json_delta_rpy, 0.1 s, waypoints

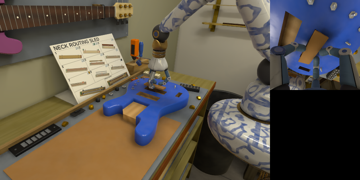R 496 32 78, 0 0 -100, 3 -100 0, 32, tips 0 -35 134, 14 13 131, -14 13 132. Base. Camera 135 755 459, 50 -74 -45, -82 -57 3

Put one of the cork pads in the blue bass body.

{"arm": {"position": {"x": 0.0, "y": 0.0, "z": -6.0}, "rotation": {"roll": -0.1, "pitch": -0.1, "yaw": -0.9}, "grip": 0.12, "thumb": {"thumb_x": 0.0, "thumb_y": 9.4, "thumb_z": -3.7}, "index": {"index_x": -2.6, "index_y": -6.5, "index_z": -3.2}, "middle": {"middle_x": 2.4, "middle_y": -6.7, "middle_z": -2.8}}, "base": {"forward": -0.1, "left": 0.0, "turn_left": 0.0}}
